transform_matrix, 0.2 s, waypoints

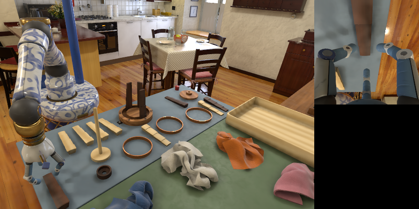R 553 -229 44, -4 0 -100, -51 -86 2, 65, tips 0 -32 147, 28 16 147, -50 29 147. Base. Camera 1155 -274 598, -65 59 -49, 66 75 4
matrix: 0.860 -0.508 -0.045 0.553 -0.509 -0.861 0.001 -0.229 -0.039 0.022 -0.999 0.044; gripper: 0.065; thumb: 0.000 -0.032 0.147; index: 0.028 0.016 0.147; middle: -0.050 0.029 0.147
base: 0.000 0.000 0.000

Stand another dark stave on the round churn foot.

matrix: 0.865 -0.501 -0.045 0.555 -0.501 -0.865 0.000 -0.226 -0.039 0.022 -0.999 0.036; index: 0.029 0.016 0.146; middle: -0.050 0.029 0.146
